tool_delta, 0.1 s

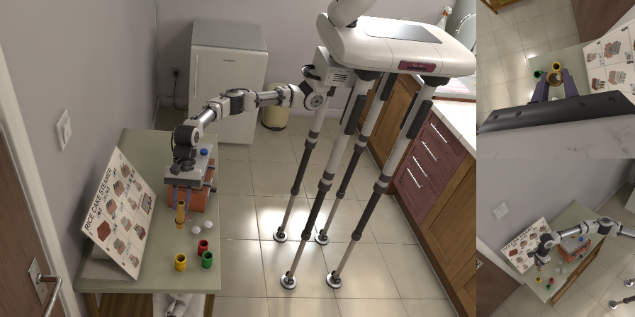R -79 855 799, 0 87 -50, -100 -1 -2, 26. Base. Camera 1113, 8 62 78, 99 -12 0

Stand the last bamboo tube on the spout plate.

R471500460519500469497 B500500500
